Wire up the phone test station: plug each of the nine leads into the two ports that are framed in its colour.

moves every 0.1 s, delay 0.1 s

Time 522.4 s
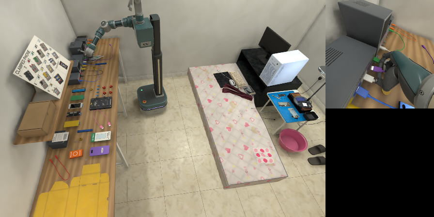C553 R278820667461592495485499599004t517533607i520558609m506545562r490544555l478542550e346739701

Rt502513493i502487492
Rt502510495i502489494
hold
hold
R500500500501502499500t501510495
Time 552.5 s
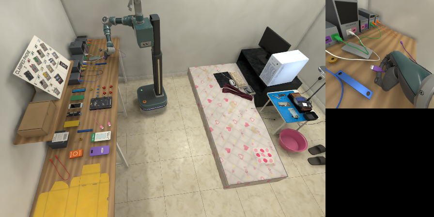C553 R321817673458591496473491596004t519533606i518559608m507544563r490542556l478542551e347734718

R443489488500508501500m500501499r500501499
R438499488500509501500m500501500r500502499
R441507488500508500500t501508496i502489494
R447511490500506500500t501510495i502488493r500501500
R459512493500504501500t501514493i503484491
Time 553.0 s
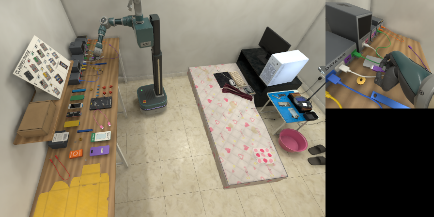C553 R294818669459591502485491598004t519533606i519559608m507545562r490543555l478542551e346736707

R472510495t501515492i503483490
R485507497t501517491i504481489
Rt501518490i504481488
Rt501514493i503485491
Rt500509495i502489494m500500499r500501499l500500499
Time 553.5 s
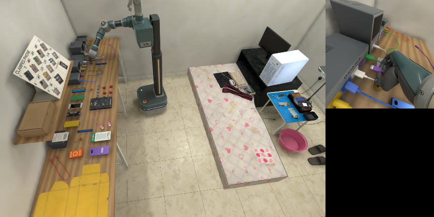C553 R286821668458591503487491599004t518533606i519558608m507545562r490543556l478542551e346739701

Rt501508496i502490495r500500499
hold
Rm500500501r499500500l500500501
hold
hold
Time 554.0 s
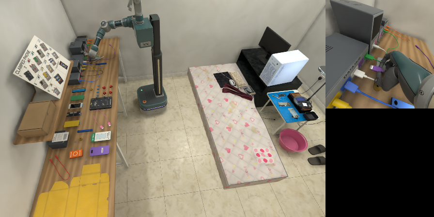C553 R286821668458591503487491599004t519533606i520559609m507545563r489543555l478542551e346739701

R498499499499501498500
R494498499497502495500
R489498498495504491500
R487498498494504489500
R488498498495504490500
R491498499496503493500
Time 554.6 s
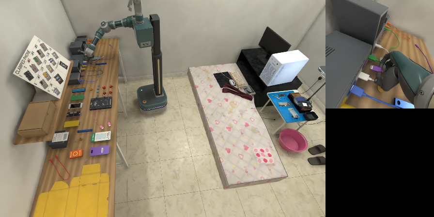C553 R281821667472596498492500600004t519533606i520559609m507545563r489543555l478542551e346740698

hold
Rt500510495i501488493
Rt500509496i501489494
hold
hold
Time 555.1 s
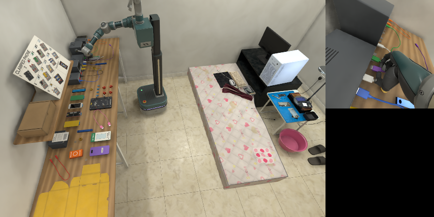C553 R280821667475597496494502600004t518533606i520559609m507545563r489543555l478542551e346740697

Rt501512494i501486492
Rt501514493i501485491
R501499500t501513493
Rt501509496i502489494m500500499l501500500
Rt501510495i502488493
